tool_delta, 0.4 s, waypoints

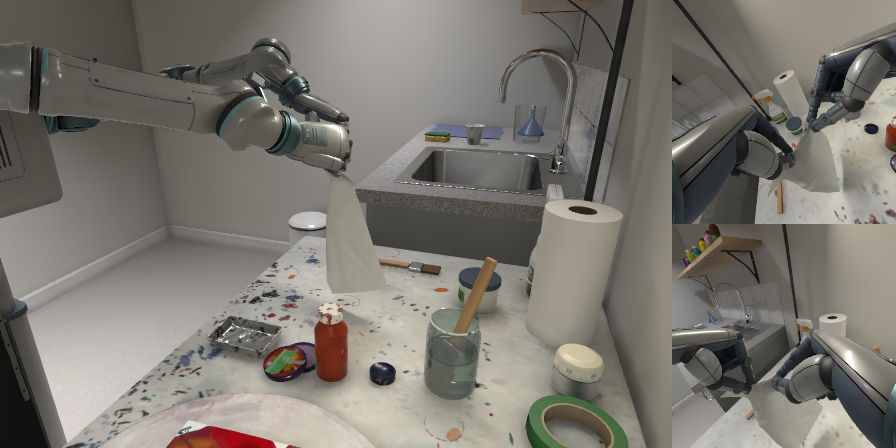R -8 179 761, 10 63 77, 99 -11 -4, 0, tips 16 41 123, 17 54 121, 7 33 71, -8 29 65, -17 31 56. L -12 195 826, 8 97 -22, -98 11 15, 0, tips 15 -41 123, 19 -52 120, 7 -33 71, -8 -29 64, -17 -31 57. Camera 476, -1 37 93, 100 2 0

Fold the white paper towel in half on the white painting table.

R499500499500500500501t500516493i502489496m500500499r500500499l500500501 L499500501500500500501t502485494i501509497m500500499r499499499l501500501
